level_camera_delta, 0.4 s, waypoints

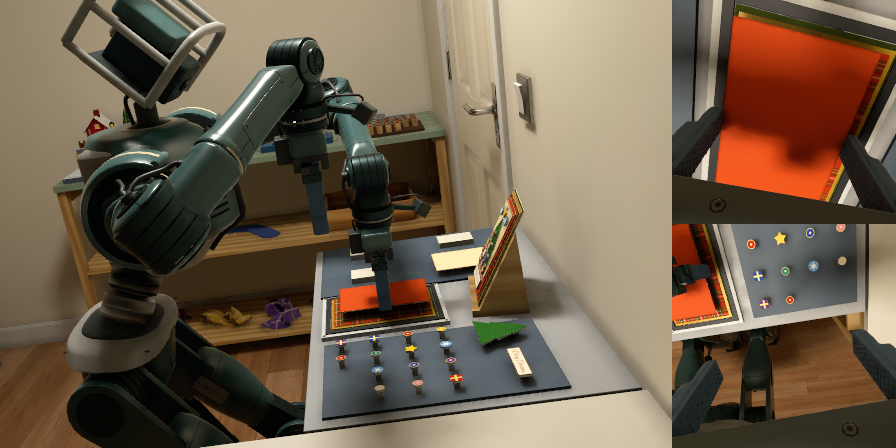R -68 293 999, -1 100 2, 6 2 -100, 110. L 6 501 1183, -1 100 0, 0 0 -100, 99. Base. Camera 535, -4 30 95, 99 15 0

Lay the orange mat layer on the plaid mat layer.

R500500500 L495511490500500499495 B500500500
